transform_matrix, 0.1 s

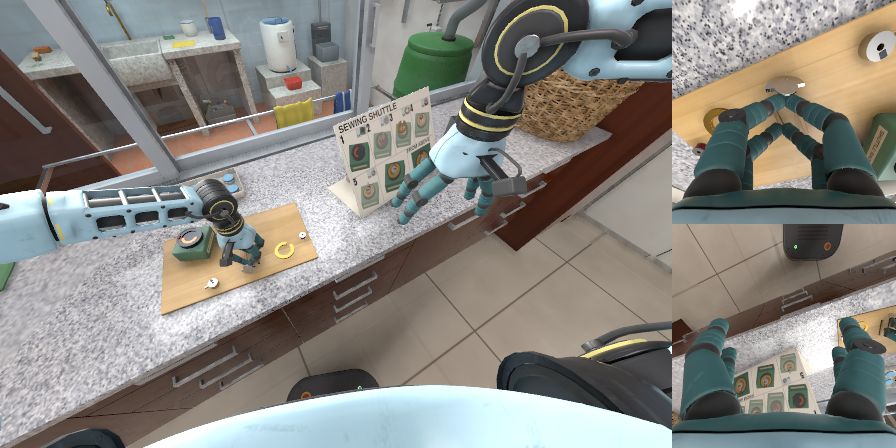R 351 -216 316, 0 0 -100, 0 100 0, 112, tips 19 -66 131, 19 66 131, -19 66 131, -19 -66 131. L 467 182 44, 0 0 -100, 12 99 0, 0, tips 19 7 130, 19 -5 130, -19 -8 130, -19 4 131. Base. Camera 128 -11 590, 60 -9 -79, -14 -99 0
right matrix: -1.000 0.003 -0.001 0.351 0.003 1.000 0.002 -0.216 0.001 0.002 -1.000 0.316; gripper: 0.112; thumb: 0.019 -0.066 0.131; index: 0.019 0.066 0.131; middle: -0.019 0.066 0.131; ring: -0.019 -0.066 0.131
left matrix: -0.993 0.119 -0.001 0.467 0.119 0.993 -0.003 0.182 0.000 -0.003 -1.000 0.044; gripper: 0.000; thumb: 0.019 0.007 0.130; index: 0.019 -0.005 0.130; middle: -0.019 -0.008 0.130; ring: -0.019 0.004 0.131
base: 0.000 0.000 0.000

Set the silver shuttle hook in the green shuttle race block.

right matrix: -1.000 0.003 -0.001 0.351 0.003 1.000 0.003 -0.216 0.001 0.003 -1.000 0.316
left matrix: -0.993 0.119 -0.004 0.457 0.119 0.993 -0.002 0.184 0.003 -0.003 -1.000 0.044; thumb: 0.019 0.004 0.129; index: 0.019 -0.001 0.128; middle: -0.019 -0.001 0.128; ring: -0.019 -0.003 0.128
